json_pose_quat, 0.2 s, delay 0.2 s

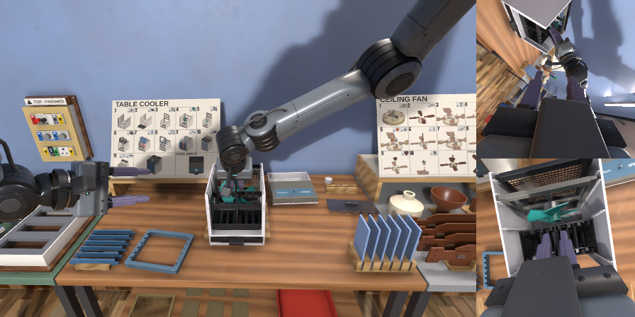R 481 -32 180, 41 -29 -87, -58 -81 0, 17. L 404 246 323, 14 -92 -35, 33 -29 90, 44. Base. Camera -100 330 608, 76 -48 -44, -55 -83 -3
{"right": {"position": [0.481, -0.032, 0.180], "rotation": [0.080, 0.920, -0.294, 0.247], "gripper": 0.017}, "left": {"position": [0.404, 0.246, 0.323], "rotation": [0.568, 0.803, 0.178, -0.036], "gripper": 0.044}, "base": [0.000, 0.000, 0.000]}

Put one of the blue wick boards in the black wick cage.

{"right": {"position": [0.476, -0.027, 0.191]}}
